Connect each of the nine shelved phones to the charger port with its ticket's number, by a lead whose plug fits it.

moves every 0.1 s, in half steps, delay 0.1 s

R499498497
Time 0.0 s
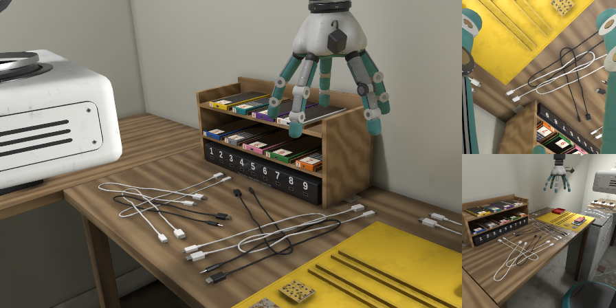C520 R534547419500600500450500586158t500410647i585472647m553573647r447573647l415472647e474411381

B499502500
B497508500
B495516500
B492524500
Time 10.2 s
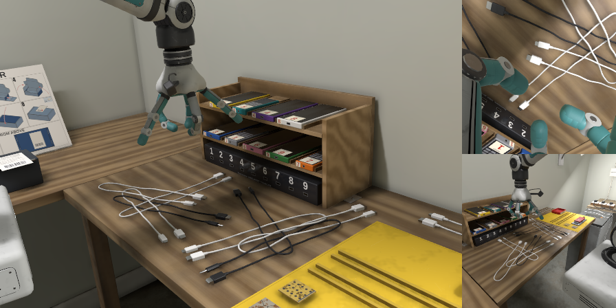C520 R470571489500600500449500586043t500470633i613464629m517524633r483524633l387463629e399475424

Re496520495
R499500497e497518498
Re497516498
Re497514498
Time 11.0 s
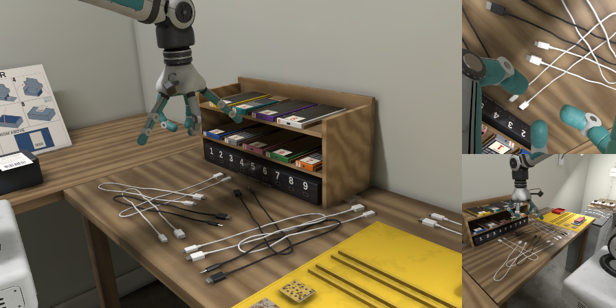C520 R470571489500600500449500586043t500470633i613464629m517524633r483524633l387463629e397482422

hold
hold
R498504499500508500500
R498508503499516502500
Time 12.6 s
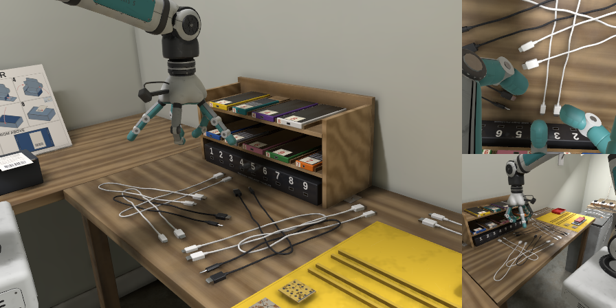C520 R468578494494600499520502598043t500470633i613464629m517524633r483524633l387463629e402484427

R498508503501536503500
R495508504501534503500
R495506504501534503500
R497506505501536503500
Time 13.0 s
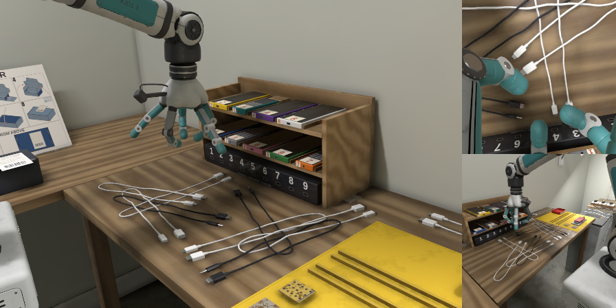C520 R467580495491600501549504587043t500470633i613464629m517524633r483524633l387463629e403485428

R498508503501536503500
R498508503503534502500
R497508505503534502500
R497508505501536503500
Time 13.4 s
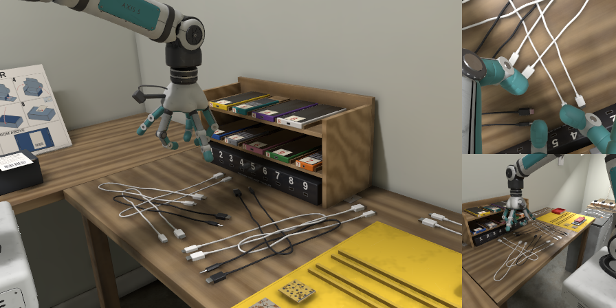C520 R467582497490599504568504573043t500470633i613464629m517524633r483524633l387463629e403485428

R495508504501536503500
R495508504503534502500
R498506503503534502500
R498506503503536502500
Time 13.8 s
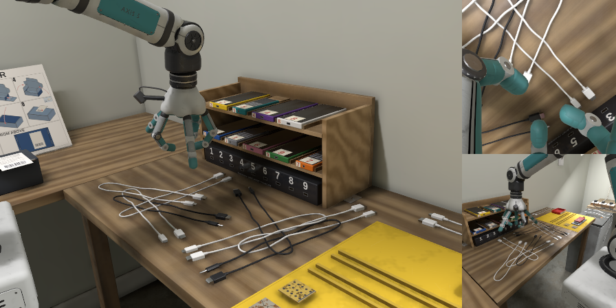C520 R466584499490599509587505549043t500470633i613464629m517524633r483524633l387463629e403485428

R495508504503536502500
R495508504502534501500
R497508505502534501500
R498508503503536502500
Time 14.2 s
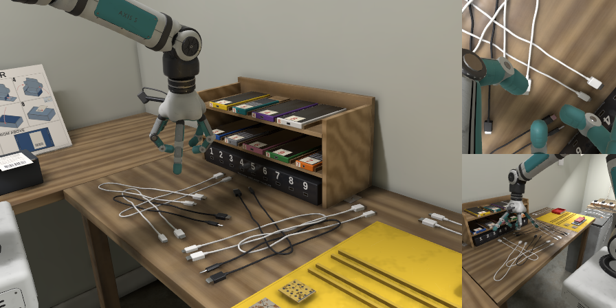C520 R466586500491599513596505527043t500470633i613464629m517524633r483524633l387463629e403485428

R496508503503536502500
R495506504503536502500
R497506505504536500500
R497508505503534499500
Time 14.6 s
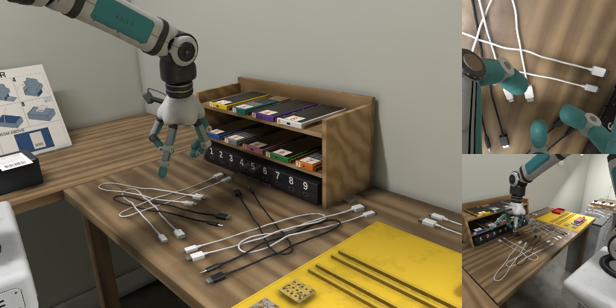C520 R465588502494598517600506499043t500470633i613464629m517524633r483524633l387463629e402484427

R495508504503534499500
R495508504504536500500
R495506504504536500500
R495506504504534500500
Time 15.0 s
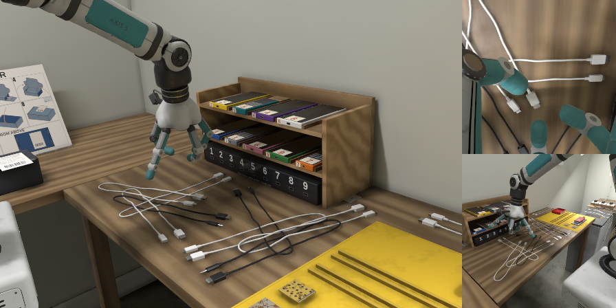C520 R465590504499598520596507472043t500470633i613464629m517524633r483524633l387463629e400484426

R495508504503534499500
R497508505503536499500
R497508505503536499500
R495508504503536499500
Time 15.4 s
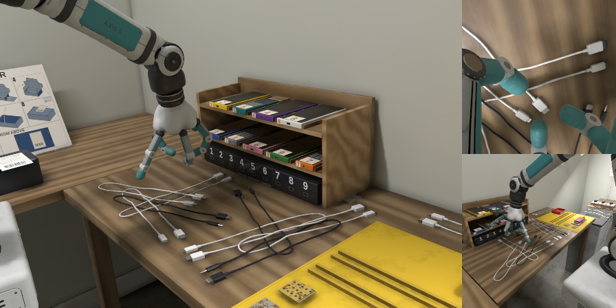C520 R464592505505597522585507448043t500470633i613464629m517524633r483524633l387463629e399483426

R495508504503534499500
R497506505504534497500
R495508504504536497500
R495508504503536499500
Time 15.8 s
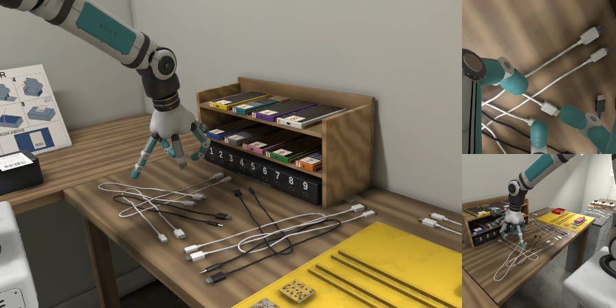C520 R464595507513597521565508425043t500470633i613464629m517524633r483524633l387463629e398483427

R497506505503536499500
R497506505504534497500
R495506504504528497500
R496504503501520498500
